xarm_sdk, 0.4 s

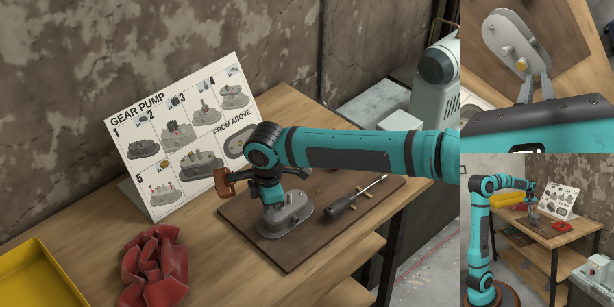R 721 65 80, 0 0 -100, -71 71 0, 16. Camera 241 895 1190, 42 -60 -69, -85 -52 -7
arm.set_servo_cartesian([720.6, 65.2, 80.3, -180.0, -0.2, -135.0])
arm.set_gripper_position(126)

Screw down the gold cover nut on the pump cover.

arm.set_servo_cartesian([720.8, 64.4, 80.7, -180.0, -0.2, -72.7])
